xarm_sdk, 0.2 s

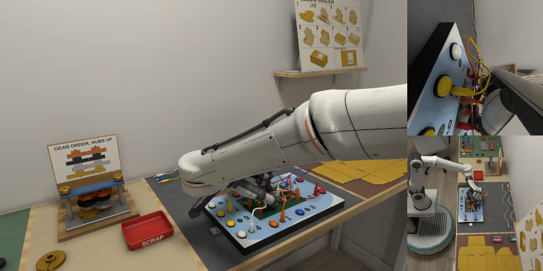R 532 -142 41, -35 -75 -57, 86 -49 12, 4, tips 23 48 154, 25 85 157, 9 61 102, -14 57 90, -31 56 82. Base. Camera 90 313 419, 84 -44 -31, -48 -88 -3
arm.set_servo_cartesian([531.9, -142.3, 40.5, 168.2, 54.5, 50.8])
arm.set_gripper_position(22)
arm.move_thumb(22.9, 48.1, 153.6)
arm.move_index(25.1, 85.3, 156.8)
arm.move_middle(9.1, 60.7, 101.7)
arm.move_ring(-14.0, 57.5, 90.4)
arm.move_little(-30.9, 56.2, 81.6)
base.move(0.0, 0.0, 0.0)

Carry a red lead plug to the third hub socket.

arm.set_servo_cartesian([531.5, -142.3, 39.7, 168.2, 54.5, 50.8])
arm.set_gripper_position(43)
arm.move_thumb(25.0, 44.9, 154.8)
arm.move_index(25.4, 85.1, 156.8)
arm.move_middle(9.1, 61.3, 104.5)
arm.move_ring(-14.0, 57.5, 93.3)
arm.move_little(-30.5, 56.3, 82.6)
base.move(-0.1, 0.1, 0.0)
